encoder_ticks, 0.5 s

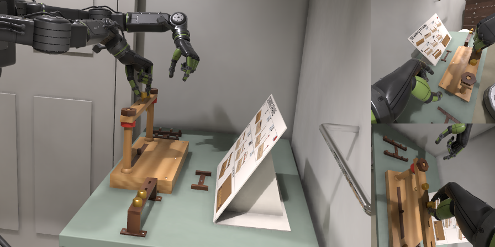R joints 86 -4 -90 81 46 -72 37, 519 152 240, 27 -26 -93, 68 73 0, 6, tips 15 34 124, 15 66 125, 7 45 63, -10 43 56, -22 42 51. L joints 84 45 -75 38 118 -80 -42, 601 361 269, -21 -26 -94, -78 63 0, 37, tips 15 -11 124, 15 -82 125, 6 -44 74, -10 -40 66, -21 -39 59. Torso joints 460. Base. Camera 867 -1336 547, -13 96 -25, 99 15 7
3021,2001,1022,2964,2572,1224,2469,6,15,34,124,15,66,125,7,45,63,-10,43,56,-22,42,51,3005,2555,1194,2479,3390,1141,1568,37,15,-11,124,15,-82,125,6,-44,74,-10,-40,66,-21,-39,59,460,0,0,2048

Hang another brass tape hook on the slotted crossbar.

3006,2002,1012,2964,2556,1232,2477,0,17,52,118,18,49,119,7,44,63,-10,43,56,-21,41,51,3005,2555,1194,2479,3390,1141,1568,37,15,-11,124,15,-82,125,6,-44,74,-10,-40,66,-21,-40,59,460,0,0,2048
